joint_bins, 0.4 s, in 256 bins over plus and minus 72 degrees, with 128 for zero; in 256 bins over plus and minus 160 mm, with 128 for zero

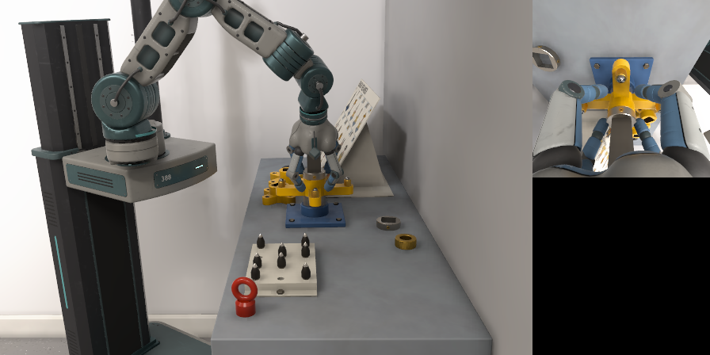R joints 42 -71 32 104 -29 42 -119, 454 190 113, -20 31 -93, -95 16 26, 70, tips 0 -43 157, 43 0 158, 0 46 158, -45 0 158. Torso joints 574. Base. Camera 1111 -841 482, -59 76 -29, 80 60 -4

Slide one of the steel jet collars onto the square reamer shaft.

128 128 128 128 128 128 128 118 128 118 128 138 128 128 128 147 135 109 128 134 128 128 128 128
